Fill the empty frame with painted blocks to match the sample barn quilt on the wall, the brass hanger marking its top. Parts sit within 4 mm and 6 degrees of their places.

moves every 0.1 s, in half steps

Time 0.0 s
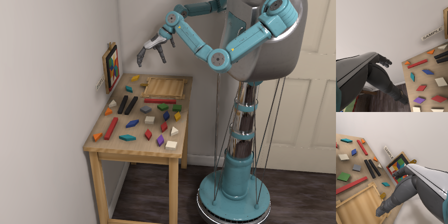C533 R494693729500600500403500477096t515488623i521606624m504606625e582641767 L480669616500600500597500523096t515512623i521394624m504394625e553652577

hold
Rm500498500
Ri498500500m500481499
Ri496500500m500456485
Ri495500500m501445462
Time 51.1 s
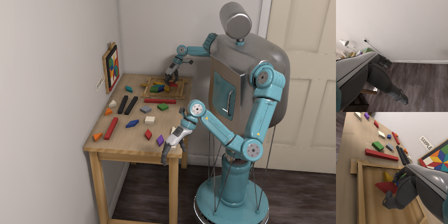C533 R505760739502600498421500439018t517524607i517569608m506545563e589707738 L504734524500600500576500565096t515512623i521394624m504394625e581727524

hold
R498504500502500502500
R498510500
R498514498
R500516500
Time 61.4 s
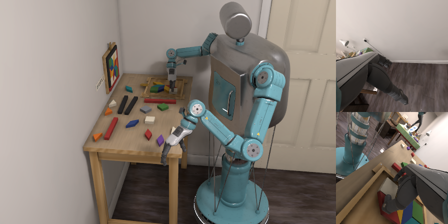C533 R507764727503600501489501401031t515516608i516579608m506545563e574703745 L504734524500600500576500565096t515512623i521394624m504394625e581727524

R495472489500498502500t501500500i500498500
R486466478t501504500i501495499m500500508
R473468458500494502500t500501499i500499499m500500503e477490509
R457474436500490502500t500503499i501496498m499500500e456492511
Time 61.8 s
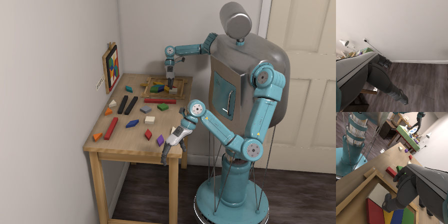C533 R503757721501600501492501400026t516518607i516575607m506543573e572702746 L504734524500600500576500565096t515512623i521394624m504394625e581727524

R442486413498486502500t500499499i500501500m500500501e430498510
R432494395498484504500t501500499e407496507
R427498387500484502500e389488503
R429498387500484502500e377474497
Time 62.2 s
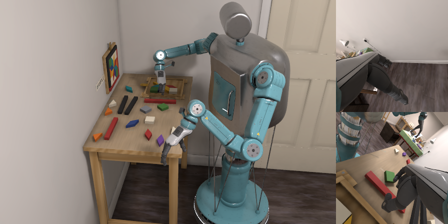C533 R489756698500600501504501400026t517518606i516576607m506544574e553700748 L504734524500600500576500565096t515512623i521394624m504394625e581727524

R441500406498486502500
R452500426498488500500t499500500
R457500436498490502500e430498476
R453500436498492502500e445548455
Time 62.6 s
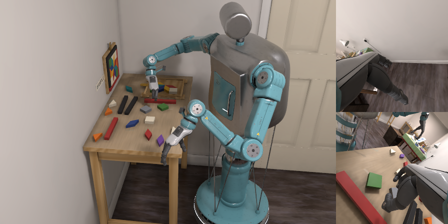C533 R478756682500600501513501401026t516518606i516576607m506544574e532695744 L504734524500600500576500565096t515512623i521394624m504394625e581727524

R450500426498490502500e450586432
R447500417498488500500e441582418
R441502406500486500500e429562407
R432504395500484502500
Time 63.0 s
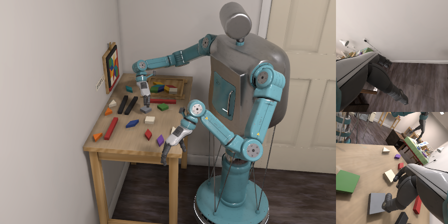C533 R466757663501600500522500402026t516518606i516576607m506544574e519711727 L504734524500600500576500565096t515512623i521394624m504394625e581727524

R429510389500484502500
R428518391500484502500
R440520408500486502500
R456520430500490502500
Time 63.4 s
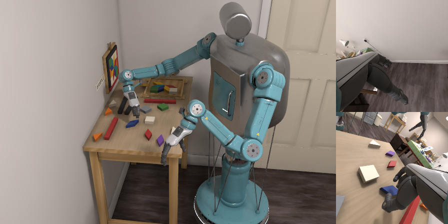C533 R453760642501600500533500406026t516518606i516576607m506544574e502715701 L504734524500600500576500565096t515512623i521394624m504394625e581727524

R471520456500494502500
R483520476
R493514491
R498506498500500502500
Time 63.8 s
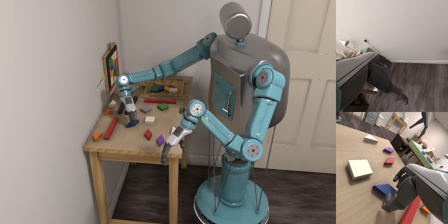C533 R450764637500600500535500406026t516518606i516576607m506544574e499714692 L504734524500600500576500565096t515512623i521394624m504394625e581727524

hold
hold
R500508500
R500518500t500502500i500498500
R500520500
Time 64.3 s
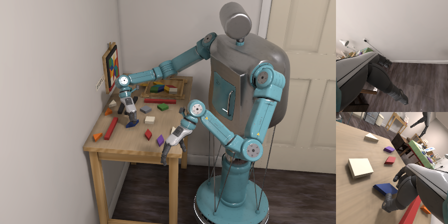C533 R450766637500600500535500406026t516519606i516575607m506544574e499714692 L504734524500600500576500565096t515512623i521394624m504394625e581727524

R500516500
R500512500t501506500i501494500
R500508500t502509500i501492500
Rt500501499i500497499m500500499
